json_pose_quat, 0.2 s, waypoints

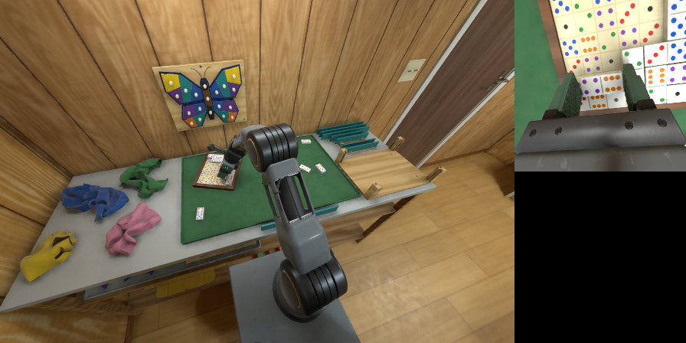R 601 147 66, 18 45 -87, 92 -39 -1, 56. Base. Camera 15 144 689, 64 -19 -75, -28 -96 0
{"arm": {"position": [0.601, 0.147, 0.066], "rotation": [0.142, -0.807, -0.535, -0.208], "gripper": 0.056}, "base": [0.000, 0.000, 0.000]}

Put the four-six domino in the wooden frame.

{"arm": {"position": [0.603, 0.144, 0.059], "gripper": 0.046}}
